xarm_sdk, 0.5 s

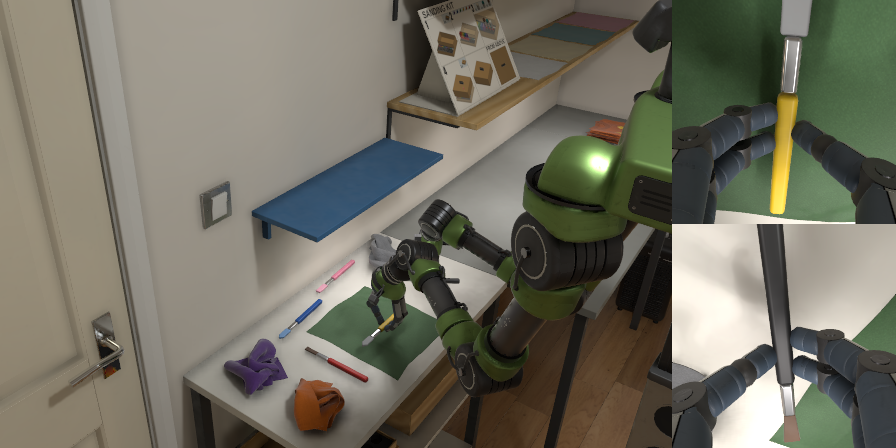R 581 -251 63, 0 0 -100, -62 79 0, 9, tips 0 -14 145, 12 12 146, -12 12 146. L 562 -32 48, 0 0 -100, 100 5 0, 9, tips 0 14 145, 12 -12 147, -12 -12 146. Camera -189 1071 1093, 55 -67 -50, -76 -64 1
right.set_servo_cartesian([580.9, -250.8, 62.6, -179.9, 0.1, -141.9])
right.set_gripper_position(60)
right.move_thumb(0.0, -13.7, 144.7)
right.move_index(11.5, 12.3, 146.3)
right.move_middle(-11.5, 12.2, 146.4)
left.set_servo_cartesian([561.7, -32.4, 48.3, 179.9, -0.1, 92.7])
left.set_gripper_position(61)
left.move_thumb(0.0, 13.9, 144.9)
left.move_index(11.5, -12.3, 146.5)
left.move_middle(-11.5, -12.1, 146.5)

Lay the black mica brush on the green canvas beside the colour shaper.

right.set_servo_cartesian([580.2, -255.6, 66.6, -179.7, 0.3, -121.6])
right.set_gripper_position(0)
right.move_thumb(0.0, -1.5, 139.8)
right.move_index(11.5, 2.9, 142.7)
right.move_middle(-11.5, 2.1, 142.3)
left.set_servo_cartesian([567.7, -57.9, 33.9, 179.8, 0.0, 92.7])
left.set_gripper_position(0)
left.move_thumb(0.0, 2.0, 140.0)
left.move_index(11.5, -2.5, 142.6)
left.move_middle(-11.5, -2.2, 142.6)
